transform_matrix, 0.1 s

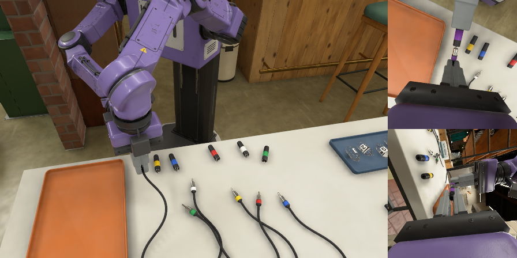R 587 257 61, 56 83 0, 0 0 100, 13. L 635 330 68, 1 0 -100, -82 57 -1, 4. Camera 898 625 524, -63 -39 -67, -54 84 1
right matrix: -0.829 0.003 0.559 0.587 0.559 -0.002 0.829 0.257 0.004 1.000 0.000 0.061; gripper: 0.013
left matrix: -0.568 -0.823 0.006 0.635 -0.823 0.568 -0.005 0.330 0.001 -0.007 -1.000 0.068; gripper: 0.004

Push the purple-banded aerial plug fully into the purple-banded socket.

right matrix: -0.829 0.003 0.559 0.587 0.559 -0.002 0.829 0.257 0.004 1.000 0.001 0.061; gripper: 0.000
left matrix: -0.568 -0.823 -0.005 0.628 -0.823 0.568 -0.011 0.320 0.012 -0.002 -1.000 0.069; gripper: 0.000
